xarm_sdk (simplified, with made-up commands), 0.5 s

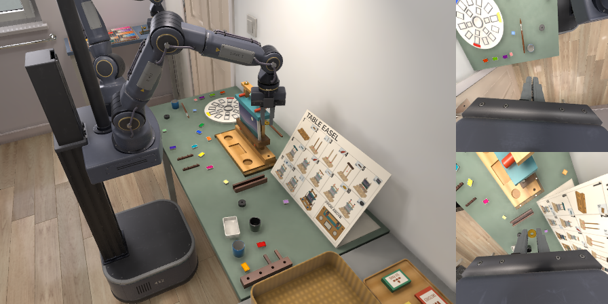R 488 -407 271, 0 0 -100, 89 -46 0, 17. L 338 333 328, 1 0 -100, -96 26 -1, 2. Base. Camera -22 -1257 911, 31 73 -62, 91 -41 -4
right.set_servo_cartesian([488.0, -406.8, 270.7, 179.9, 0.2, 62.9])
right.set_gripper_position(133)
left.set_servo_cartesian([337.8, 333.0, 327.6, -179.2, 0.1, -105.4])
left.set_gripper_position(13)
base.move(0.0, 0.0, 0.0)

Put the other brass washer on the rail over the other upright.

right.set_servo_cartesian([533.6, -300.0, 342.8, 179.8, -0.2, 60.5])
right.set_gripper_position(87)
left.set_servo_cartesian([337.9, 333.2, 327.5, -179.2, 0.1, -105.3])
left.set_gripper_position(45)
